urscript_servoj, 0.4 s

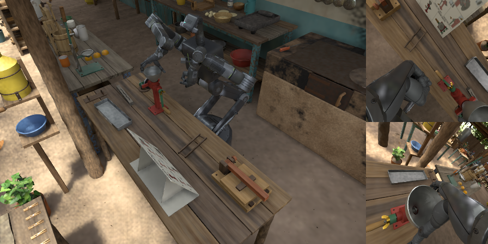R joints 146 2 -105 87 -75 102 -61, 459 17 314, 1 0 -100, 72 -70 1, 96, tips 15 -30 112, 21 121 115, 4 121 116, -13 121 112, -29 118 91. L joints 137 72 -87 116 -64 98 -41, 397 254 331, 19 -78 -60, -20 -63 75, 0, tips 21 -44 81, 18 -47 124, 6 -44 75, -10 -40 67, -22 -39 60. Torso joints 185. Base. Camera 1101 1326 1171, -40 -62 -67, -81 58 -5
servoj([2.5422, 0.0276, -1.8299, 1.5180, -1.3117, 1.7794, -1.0670]) # right
rq_move(0) # right
set_thumb([0.015, -0.030, 0.112]) # right
set_index([0.021, 0.121, 0.115]) # right
set_middle([0.004, 0.121, 0.116]) # right
set_ring([-0.013, 0.121, 0.112]) # right
set_little([-0.029, 0.118, 0.091]) # right
servoj([2.3904, 1.2608, -1.5168, 2.0172, -1.1125, 1.7101, -0.7098]) # left
rq_move(255) # left
set_thumb([0.021, -0.044, 0.081]) # left
set_index([0.018, -0.047, 0.124]) # left
set_middle([0.006, -0.044, 0.075]) # left
set_ring([-0.010, -0.040, 0.067]) # left
set_little([-0.022, -0.039, 0.060]) # left
set_torso([0.185])
set_base([0.000, 0.000, 0.0000])

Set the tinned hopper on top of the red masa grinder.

servoj([2.5751, 0.0349, -1.8064, 1.4732, -1.3061, 1.8157, -1.1256]) # right
set_thumb([0.015, -0.028, 0.113]) # right
set_index([0.021, 0.121, 0.114]) # right
set_ring([-0.013, 0.122, 0.112]) # right
set_little([-0.028, 0.119, 0.091]) # right
servoj([2.3911, 1.2617, -1.5162, 2.0179, -1.1120, 1.7107, -0.7097]) # left
set_ring([-0.010, -0.040, 0.066]) # left
set_little([-0.023, -0.038, 0.059]) # left
set_base([0.000, 0.000, -0.0001])
